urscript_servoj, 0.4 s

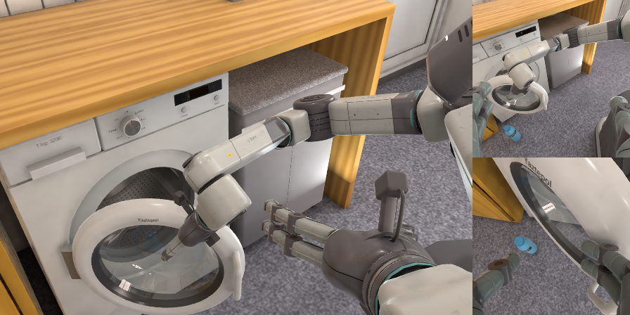R joints 93 30 -67 96 -145 96 -4, 737 -123 615, 47 -24 -85, -51 -86 -4, 68, tips 0 -44 145, 12 41 147, -12 42 147. L joints 73 56 -2 129 -64 82 -111, 465 140 997, 19 -85 -48, -98 -14 -14, 126, tips 0 75 145, 12 -74 147, -12 -74 147. Torso joints 18. Camera 535 471 1342, 10 -78 -62, -99 -13 0
servoj([1.6156, 0.5210, -1.1745, 1.6677, -2.5266, 1.6818, -0.0705]) # right
rq_move(118) # right
set_thumb([0.000, -0.044, 0.145]) # right
set_index([0.012, 0.041, 0.147]) # right
set_middle([-0.012, 0.042, 0.147]) # right
servoj([1.2809, 0.9712, -0.0412, 2.2463, -1.1139, 1.4264, -1.9412]) # left
rq_move(0) # left
set_thumb([0.000, 0.075, 0.145]) # left
set_index([0.012, -0.074, 0.147]) # left
set_middle([-0.012, -0.074, 0.147]) # left
set_torso([0.018])

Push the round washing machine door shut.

servoj([1.6180, 0.7015, -1.2185, 1.7468, -2.6002, 1.6409, -0.0640]) # right
rq_move(117) # right
set_thumb([0.000, -0.043, 0.145]) # right
set_index([0.012, 0.042, 0.147]) # right
servoj([1.2754, 0.9710, -0.0396, 2.2465, -1.1152, 1.4263, -1.9437]) # left
